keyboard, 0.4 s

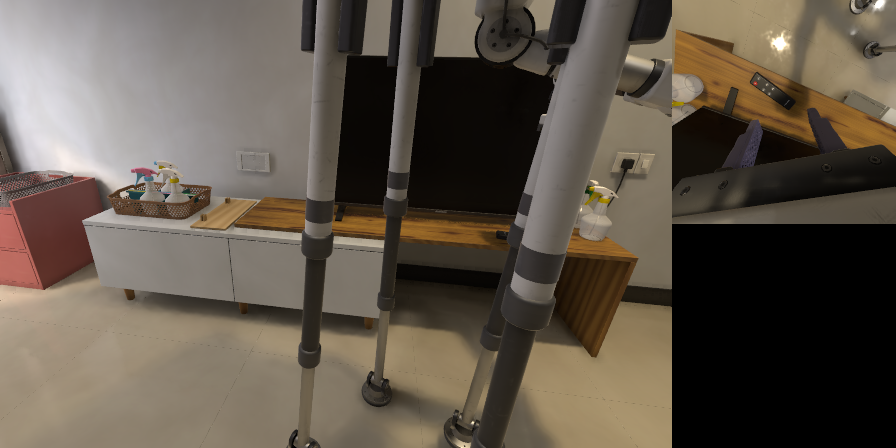R 658 167 1011, 0 100 0, -88 0 -47, 60. Base. Camera 905, 1 38 93, 100 -3 0

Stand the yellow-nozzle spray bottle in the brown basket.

B 16 -40 -1.1
